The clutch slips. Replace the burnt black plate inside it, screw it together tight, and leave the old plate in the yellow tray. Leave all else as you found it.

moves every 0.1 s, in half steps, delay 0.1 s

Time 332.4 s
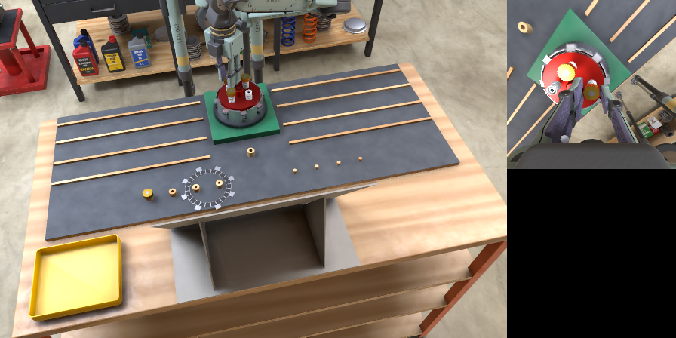C553 R476697477501600500421501561030e549665520

R500500500500414502500e493444546
R500500500500388500500
R500500500500384500500
R500500500500386500500e489464528
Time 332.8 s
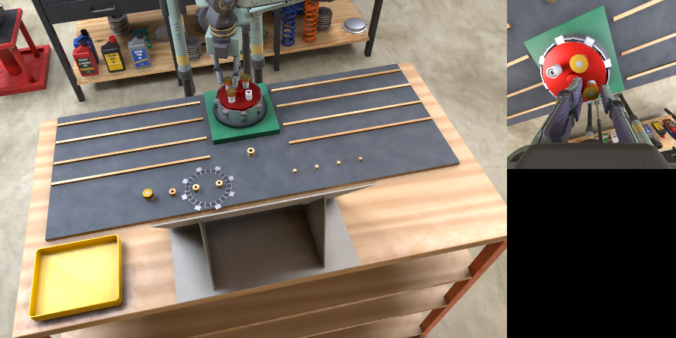C553 R476697477500600500400500505030e547656528

R500500500500386500500e498490510
R500500500500386502500e502502502
R500500500500386500500e504506498
R500500500500386500500e500502500
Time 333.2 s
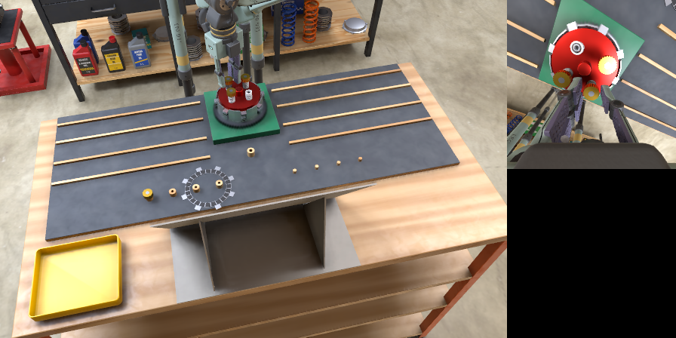C553 R476697477500600500436500423030e546652531

R500500500500386500500e502504500
R500498500500384500500e500496504
R500500500500384500500e500498502
R500500500500384500500e502504498
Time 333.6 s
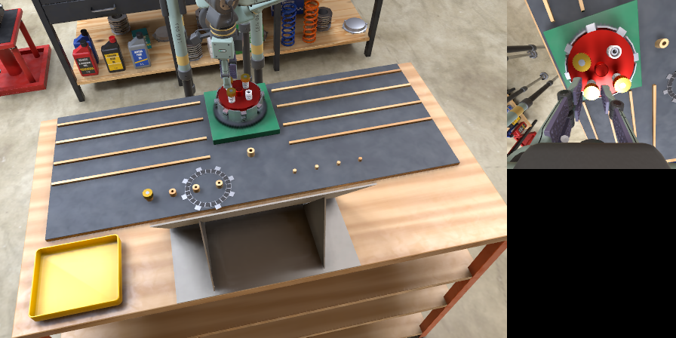C553 R476697477500600500502500400030e546651531

R500500500500384500500e502504498
R500500500500384500500e500500500
R500500500500384500500e500502498
R500500500500384500500e500502500
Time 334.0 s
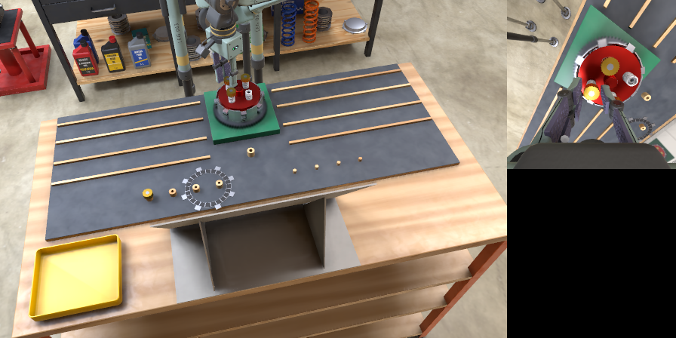C553 R476697477500600500576500435030e546652531

R500500500500386500500e500502498
R500500500500386500500e498496502
R500500500500392500482e498494504
R500500500500424500500
